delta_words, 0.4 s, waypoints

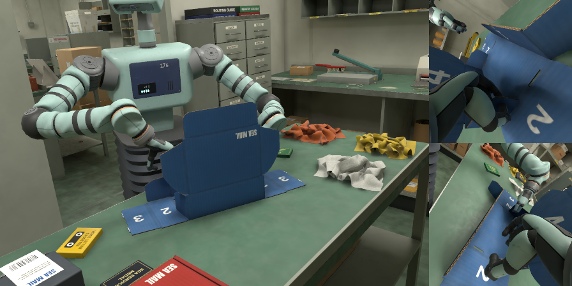R -172 402 975, -6 100 4, 96 5 28, 25, tips 13 13 90, 13 66 91, 5 37 63. L 85 483 1019, 12 96 -24, 91 -1 42, 0, tips 13 -27 90, 17 -39 89, 5 -40 54. Base. Camera 510, -2 32 95, 100 7 0

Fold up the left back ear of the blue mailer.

R left 74 down 19 away 34 tipaway 8 cw 2 tipleft 3 close 1t500499500i500500500m500500500 L left 1 down 12 tipaway 0t505479488i503514490m500502501 B500500500
